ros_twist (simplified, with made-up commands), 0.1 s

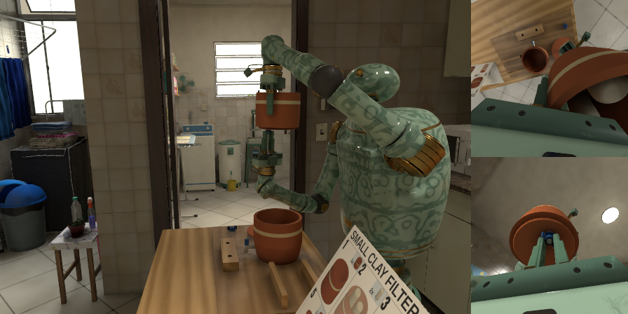R 414 -143 403, -5 1 100, 90 44 4, 17. L 420 -60 492, 3 4 -100, -48 -87 -5, 10. Base. Camera 635 1065 540, -8 -98 -18, -100 8 -2

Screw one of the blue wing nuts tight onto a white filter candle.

right_twist: {linear: {x: -0.008, y: 0.001, z: 0.000}, angular: {x: -0.07, y: 0.08, z: 1.05}}
right_gripper: {position: 0.000}
left_twist: {linear: {x: 0.000, y: 0.000, z: 0.000}, angular: {x: 0.00, y: 0.00, z: 0.00}}
left_gripper: {position: 0.000}
cmd_vel: {linear: {x: 0.000, y: 0.000}, angular: {z: 0.00}}
